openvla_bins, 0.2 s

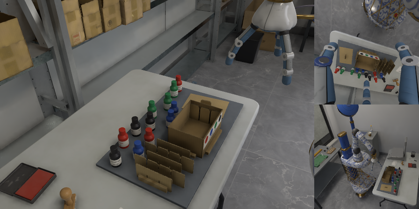R 259 -101 653, 2 81 59, -68 44 -59, 142, tips 0 -82 147, 71 41 147, -71 41 147. Base. Camera 1147, -3 -81 -59

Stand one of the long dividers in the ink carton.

128 128 128 128 128 128 255 128 128 128 128 128 128 128 128 128 150 122 128
